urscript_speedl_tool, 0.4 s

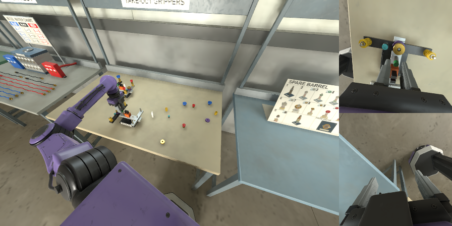R 525 446 -72, 0 100 0, -75 0 -66, 94. L -329 558 529, 0 100 0, 31 0 95, 26. Base. Head 34 48. Camera 668, 0 75 66, 100 0 0

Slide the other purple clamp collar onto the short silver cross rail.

speedl(in_tool([0.000, 0.000, 0.000, 0.00, 0.00, 0.00]), a=5) # right
rq_move(0) # right
speedl(in_tool([-0.131, -0.050, -0.129, 0.00, 0.00, 0.00]), a=5) # left
rq_move(184) # left
set_base([0.000, 0.000, 0.000])
set_head([0.00, 0.00])
